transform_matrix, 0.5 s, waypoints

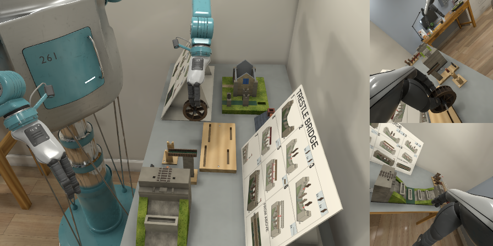R 404 -188 238, 0 0 -100, 100 0 0, 96, tips 15 -12 123, 21 106 124, 4 106 125. L 352 281 176, 2 -2 -100, -64 77 -3, 15, tips 15 -32 124, 21 -62 125, 4 -61 126. Base. Camera 955 -299 768, -58 51 -63, 69 73 -4
right matrix: -0.001 1.000 0.000 0.404 1.000 0.001 0.001 -0.188 0.001 0.000 -1.000 0.238; gripper: 0.096; thumb: 0.015 -0.012 0.123; index: 0.021 0.106 0.124; middle: 0.004 0.106 0.125
left matrix: -0.767 -0.642 0.023 0.352 -0.642 0.766 -0.023 0.281 -0.003 -0.032 -0.999 0.176; gripper: 0.015; thumb: 0.015 -0.032 0.124; index: 0.021 -0.062 0.125; middle: 0.004 -0.061 0.126
base: 0.000 0.000 0.000

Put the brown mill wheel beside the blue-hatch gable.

right matrix: 0.000 1.000 0.000 0.405 1.000 0.000 0.000 -0.188 0.000 0.000 -1.000 0.238
left matrix: -0.781 -0.625 0.020 0.353 -0.625 0.780 -0.022 0.484 -0.002 -0.029 -1.000 0.187; gripper: 0.000; thumb: 0.015 -0.048 0.119; index: 0.020 -0.053 0.123; middle: 0.005 -0.053 0.123
